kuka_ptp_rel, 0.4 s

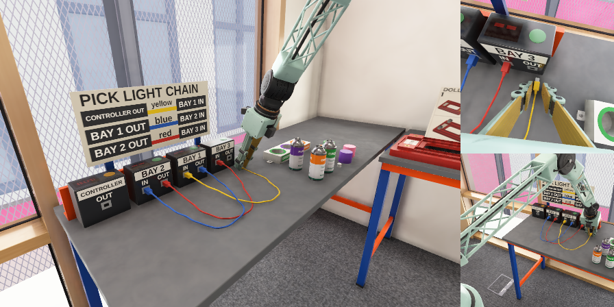R joints 12 68 75 28 15 -42, 1092 -184 29, 42 4 -91, 8 -100 0, 28. Torso joints 246. Camera 485 485 410, 66 -66 -35, -71 -71 -2

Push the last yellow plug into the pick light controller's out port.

PTP_REL {A1 -0.07, A2 0.00, A3 0.03, A4 -0.61, A5 -0.12, A6 1.10}
GRIP(0.0)
